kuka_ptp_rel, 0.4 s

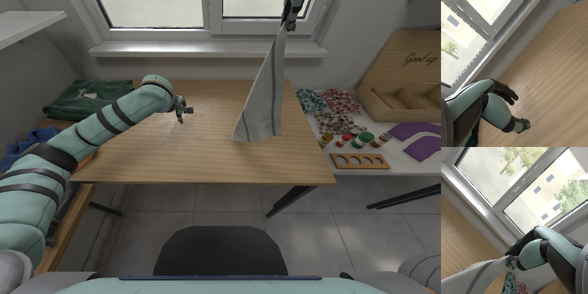R joints 105 64 -56 109 101 -111 103, 526 -143 1277, 31 -1 -95, 95 -1 31, 0, tips 8 31 105, 18 39 104, 4 46 107. L joints 59 46 -43 108 69 -104 91, 552 147 982, 6 0 -100, -100 1 -6, 40, tips 12 -13 105, 18 -66 105, 3 -66 105. Torso joints 264. Base. Head 0 49. Camera 124 0 1381, 58 0 -82, 0 -100 0

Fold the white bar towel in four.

R: PTP_REL {A1 5.59, A2 -4.33, A3 -5.27, A4 -1.21, A5 2.89, A6 -6.00, A7 10.69}
L: PTP_REL {A1 -0.04, A2 0.05, A3 0.02, A4 0.04, A5 0.00, A6 0.03, A7 -0.01}
L: GRIP(41.0)
